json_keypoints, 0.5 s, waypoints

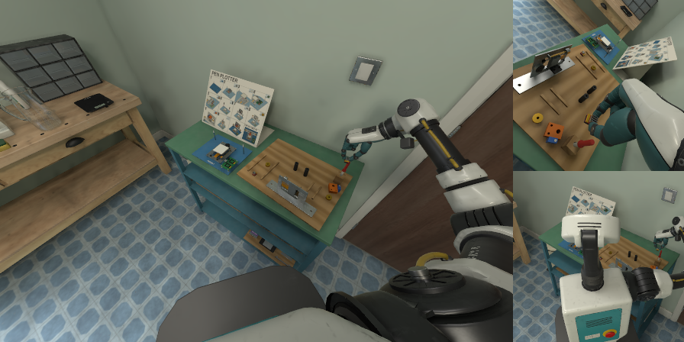R 444 -478 186, 2 4 -100, 63 78 5, 2, tips 15 34 124, 16 57 125, 7 45 63, -10 43 56, -22 41 51. Base. Head -15 48. Camera 81 -27 655, 62 -17 -76, -26 -97 0
{"arm": {"points": [441.4, -483.4, 306.2, 437.1, -486.5, 185.8, 450.6, -469.8, 186.8], "thumb": [14.9, 34.4, 123.9], "index": [15.9, 56.9, 125.2], "middle": [6.7, 45.0, 62.7], "ring": [-9.9, 43.1, 55.7], "little": [-21.8, 41.4, 50.6]}, "base": [0.0, 0.0, 0.000], "head": [-0.260, 0.837]}

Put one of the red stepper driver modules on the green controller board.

{"arm": {"points": [412.5, -417.0, 298.7, 408.0, -419.8, 178.4, 411.4, -400.1, 179.5], "thumb": [15.8, 43.2, 121.4], "index": [16.9, 49.0, 122.6], "middle": [6.6, 44.4, 62.8], "ring": [-10.3, 42.5, 55.9], "little": [-21.3, 40.9, 50.9]}, "base": [0.0, 0.1, 0.000]}
